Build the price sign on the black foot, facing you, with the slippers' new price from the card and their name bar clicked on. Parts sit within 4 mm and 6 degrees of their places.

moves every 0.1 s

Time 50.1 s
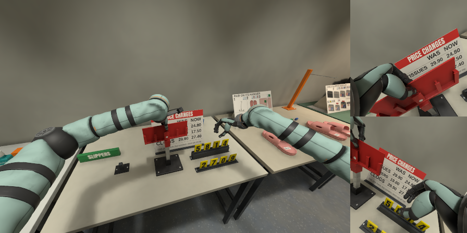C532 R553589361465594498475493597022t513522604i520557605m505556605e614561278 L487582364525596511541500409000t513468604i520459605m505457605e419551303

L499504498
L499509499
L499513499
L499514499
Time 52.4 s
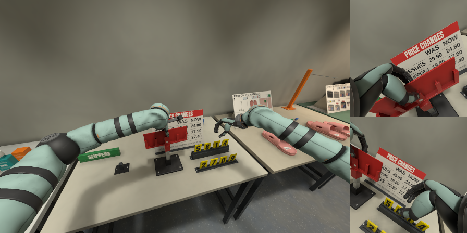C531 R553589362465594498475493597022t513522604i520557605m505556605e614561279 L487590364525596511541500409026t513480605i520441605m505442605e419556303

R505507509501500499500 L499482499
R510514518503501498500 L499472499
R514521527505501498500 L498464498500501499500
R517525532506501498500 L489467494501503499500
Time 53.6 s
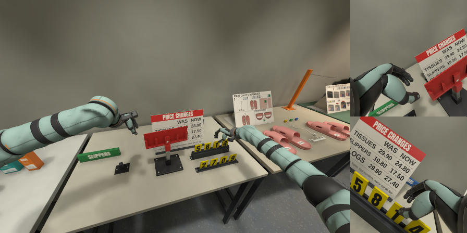C531 R566622385472595514476479595022t513522605i520557605m505556605e600580285 L452575348530594515529506404026t513480605i520441605m505442605e383550280

R500512499 L456503480501504500500
R500506499 L467502485501502500500
L480502490501501500500
L491501495500501500500
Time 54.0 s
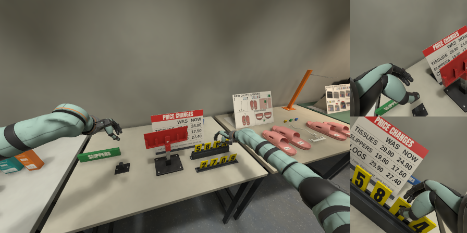C531 R566625385472595515476478595022t513522605i520557605m505556605e599582286 L437576342531594516525508404026t513480605i520441605m505442605e373548265

L498499498
hold
hold
hold
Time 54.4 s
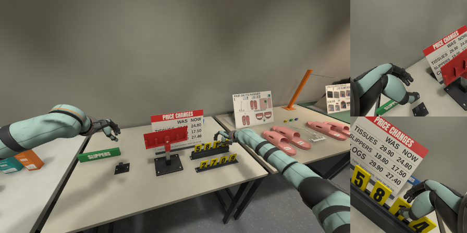C531 R566625385472595515476478595022t513522605i520557605m505556605e599582286 L436577342531594515525507403026t513480605i520441605m505442605e372548264

hold
hold
L501499499
R500498499
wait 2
Rt500503500i500498500m500497500
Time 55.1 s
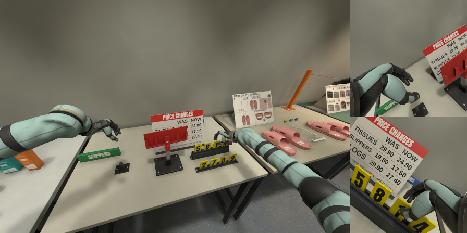C531 R565625385472595515476478595022t513522605i520557605m505556605e599582286 L437577342531594515525507403026t513480605i520441605m505442605e372548264

Rt500505500i500496500m500495500
Rt500505500m500495500
Rt500505500i500496500m500495500
Rt500505500i500496500m500495500
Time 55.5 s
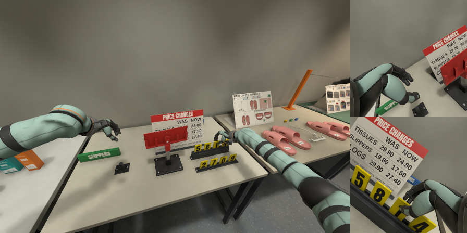C531 R566625385472595515476478595011t513528605i520552605m505550605e599582286 L437577342531594515525507403026t513480605i520441605m505442605e372548264

Rt500504500i500496500m500495500
Rt500505500i500496500m500495500
Rt500505500i500496500m500495500
Rt500501500i500495500m500499500
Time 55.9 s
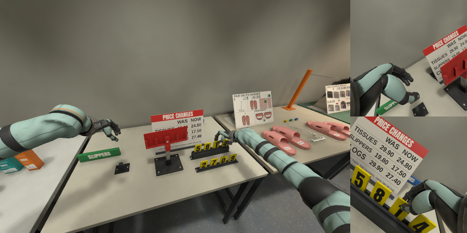C531 R565625385472595515476478595003t513532605i520548605m505546606e599582286 L437577342531594515525507403026t513480605i520441605m505442605e372548264

Rt500499499i500495500
Rt500504499i500499500m500497499
Rt500510497i500499499m500495498
Rt501514496i499498498m500494497
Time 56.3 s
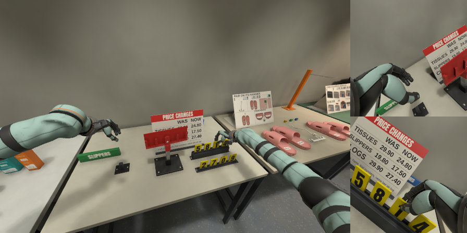C531 R566625385472595515476479595001t513532605i520547606m506545606e599582286 L437577342531594515525507403026t513480605i520441605m505442605e372548264

Ri499496498
Rt501511496m499494497
hold
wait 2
R500497498
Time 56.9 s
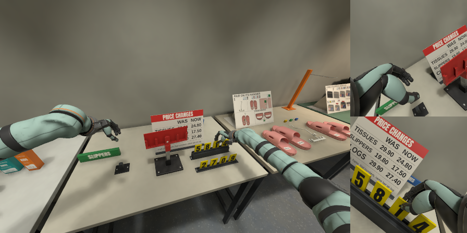C531 R565625385472595514476479595000t513533604i520547605m506546606e599582286 L437577342531594515525507403026t513480605i520441605m505442605e372548264

R500491498
R500483499
R500474499
R500465499
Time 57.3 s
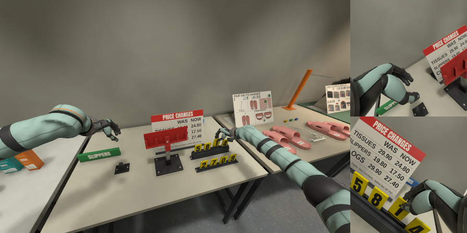C531 R565619385472595515476478595000t513533604i520547605m506545606e601579286 L437577342531594515525507403026t513480605i520441605m505442605e372548264

R498456498
R496450496
R488451492
R477455487
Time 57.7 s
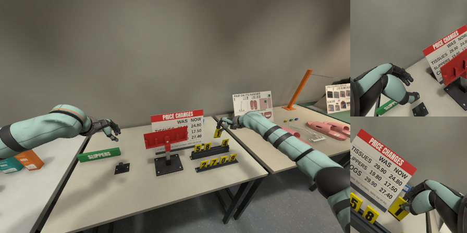C531 R563599384472595515476478595000t513533604i520547605m505545606e605570286 L437577342531594515525507403026t513480605i520441605m505442605e372548264

R467465482e504482502
R460475479
R457481477
R455484477
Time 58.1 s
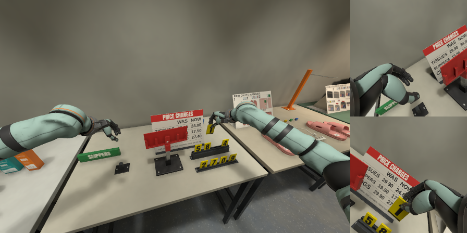C531 R546587375473595515476478595000t513533604i520547605m505545606e606563287 L437577342531594515525507403026t513480605i520441605m505442605e372548264

R455485476
R455486476
R454487476
R454487476
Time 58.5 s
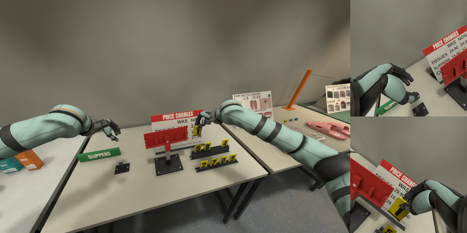C531 R525581365473595515476478595000t513533604i520547605m505545606e601561291 L437577342531594515525507403026t513480605i520441605m505442605e372548264

R455487476
R455487476
R455487476
R454488477
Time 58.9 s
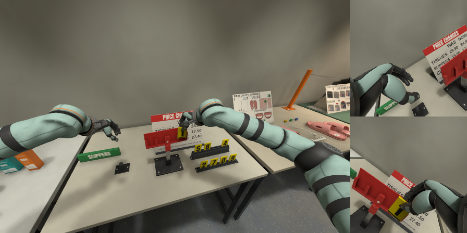C531 R505576355472595515476478595000t513533604i520547605m505545606e590558298 L437577342531594515525507403026t513480605i520441605m505442605e372548264

R454488478
R454488481
R456492488
R461496497
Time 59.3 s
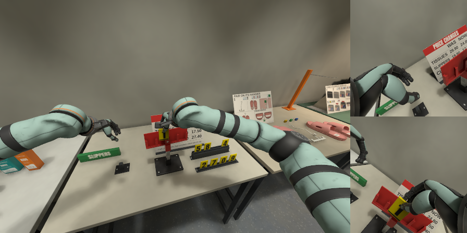C531 R484572347473595514476479595000t513533604i520547605m505545606e573554304 L437577342531594515525507403026t513480605i520441605m505442605e372548264

R468500506
R475501512t500510497m499493496
R482502512
R488501510
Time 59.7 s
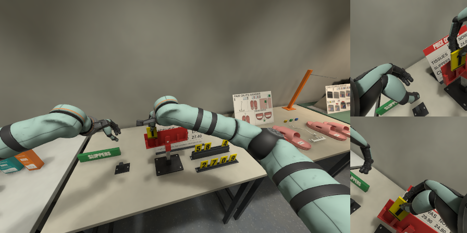C531 R472573352473595514476479595000t513533605i520547605m505545605e561554306 L437577342531594515525507403026t513480605i520441605m505442605e373548264

R495500506
hold
hold
R502499499501500500500
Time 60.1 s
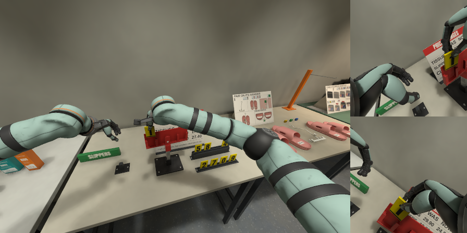C531 R470573353472595514476479595000t513533605i520547605m505545605e559554306 L437577342531594515525507403026t513480605i520441605m505442605e373548264

Rm500495497
hold
R501498499
hold
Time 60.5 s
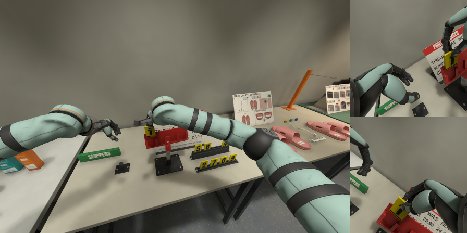C531 R470574354473595515476478595000t513533605i520547605m505545605e559554306 L437577342531594515525507403026t513480605i520441605m505442605e373548264

R502498499
R503498499
hold
hold
hold
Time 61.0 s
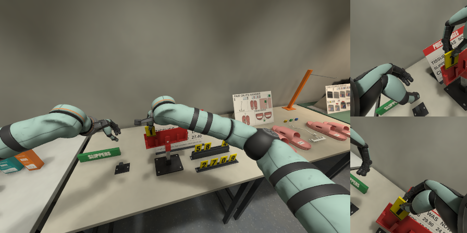C531 R470573354473595515476478595000t513533605i520547605m505545605e559554306 L437577342531594515525507403026t513480605i520441605m505442605e373548264

R501500500498498500500
R500502502496495500500
R500505505494492500500
R500507506493490500500
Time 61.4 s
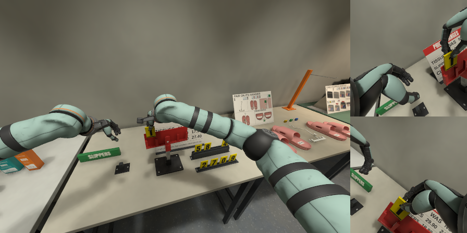C531 R470575355472596507469484594000t513533605i520547605m505545605e559555306 L437577342531594515525507403026t513480605i520441605m505442605e373548264

R500506505494491500500
R500504503496494500500
R500503500498497500500
R501504499i499495498m500495498
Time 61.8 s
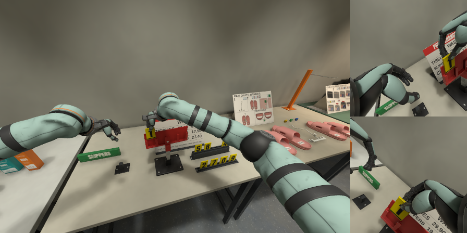C532 R469578356472596498460491591000t513533605i520547605m505545605e557556305 L437577342531594515525507403026t513480605i520441605m505442605e373548264

R501505499
R501505499
R501502501
R500500503
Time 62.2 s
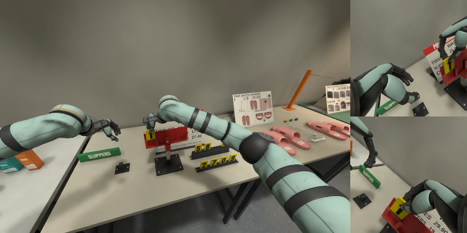C531 R469581357472596498460490591000t513533605i520547605m506545605e557557305 L437577342531594515525507403026t513480605i520441605m505442605e373548264

R500499503
R500499503
hold
R501498499
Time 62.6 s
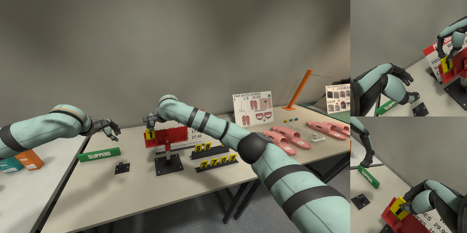C531 R469581359472596498460491591000t513533605i520547605m506545605e556557305 L437577342531594515525507403026t513480605i520441605m505442605e373548264

hold
hold
Rt500501500i500503500m501503500
Rt500501500
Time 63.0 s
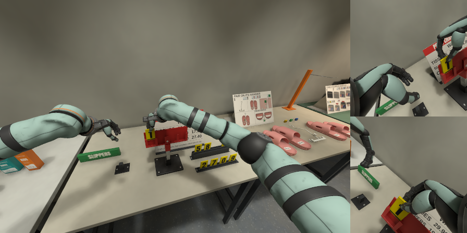C531 R469581359472596498460490591003t513532605i520549605m506546605e556557305 L437577342531594515525507403026t513480605i520441605m505442605e373548264

Rt500501500
Ri499503500m501503500
hold
Rt500500499i500502500m500503500
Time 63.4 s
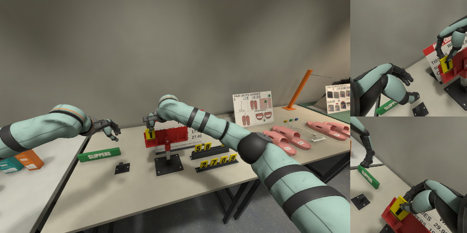C531 R469581359472596498460490591005t514533605i519552605m507550605e556557305 L437577342531594515525507403026t513480605i520441605m505442605e373548264

Ri501502500m500503500
Ri501502500
Ri501502500m500503500
Rt500500501i501502500m500503500
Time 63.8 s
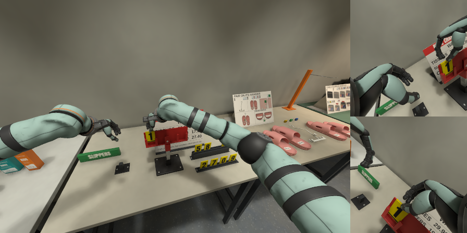C531 R469581359472596498460490591009t514532604i521554605m507553605e556557305 L437577342531594515525507403026t513480605i520441605m505442605e373548264

Ri500502500m500503500
Ri499502500m499503500
hold
Ri499501500
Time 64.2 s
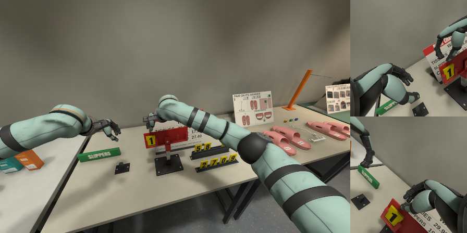C531 R469581359472596498460490591011t513532605i520556605m507556605e556557305 L437577342531594515525507403026t513480605i520441605m505442605e373548264

R501499499i499501500m499501500
R501503499i499500500
R501509498i499500500m499500500
R501512498i499500500m499500500
